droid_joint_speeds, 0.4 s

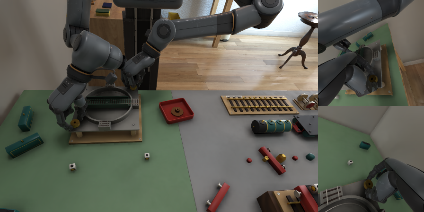R joints 9 17 -21 107 -17 -100 72, 530 -271 78, -1 -1 -100, 60 -80 0, 10, tips 14 28 123, 25 66 125, 6 44 63, -13 42 57. L joints 59 44 -91 127 31 -48 43, 375 -85 79, 1 0 -100, -37 93 0, 8, tips 17 -28 123, 25 -62 125, 6 -45 63, -14 -42 57. Torso joints 687. Base. Camera 903 -113 510, -68 18 -71, 17 98 9

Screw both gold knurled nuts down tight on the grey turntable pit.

[-0.23, 0.41, 0.09, 0.33, 0.70, 0.67, -0.93, 0.81, 0.006, -0.014, 0.003, 0.000, 0.015, -0.002, 0.000, 0.000, 0.015, 0.000, -0.002, 0.013, 0.85, -0.09, -0.38, -0.25, 1.84, 0.73, -1.96, 1.00, 0.000, 0.000, 0.000, 0.000, 0.000, 0.000, 0.000, 0.000, 0.000, 0.000, 0.000, 0.000, 0.000, 0.000, 0.000, 0.002]
